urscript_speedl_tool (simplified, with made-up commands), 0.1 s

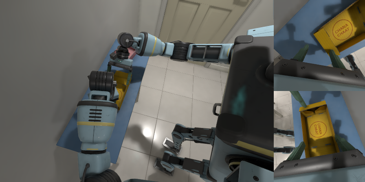R -64 579 422, -17 80 -57, -96 -1 27, 101. L -111 562 255, -10 99 3, 90 7 44, 71. Base. Camera 635, 6 85 52, 100 -7 0

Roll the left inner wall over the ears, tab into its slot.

right: speedl(in_tool([0.000, 0.000, 0.000, 0.00, 0.00, 0.00]), a=5)
right: rq_move(22)
left: speedl(in_tool([0.075, 0.071, 0.035, 0.01, -0.15, -0.02]), a=5)
left: rq_move(90)
set_base([0.000, 0.000, 0.00])
